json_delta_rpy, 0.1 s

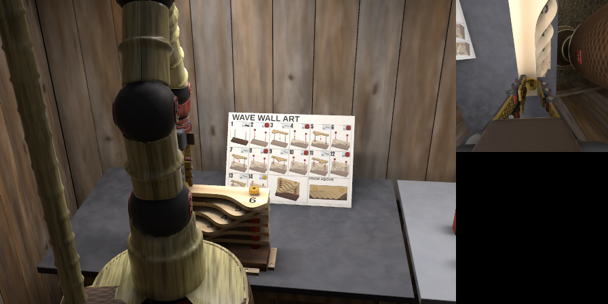R 418 -6 234, -1 1 -100, -98 21 1, 26. Camera -888 -145 1015, 88 1 -47, -2 -100 -4

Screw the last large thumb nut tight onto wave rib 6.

{"arm": {"rotation": {"roll": 0.0, "pitch": 0.0, "yaw": -12.4}, "grip": 0.14}}
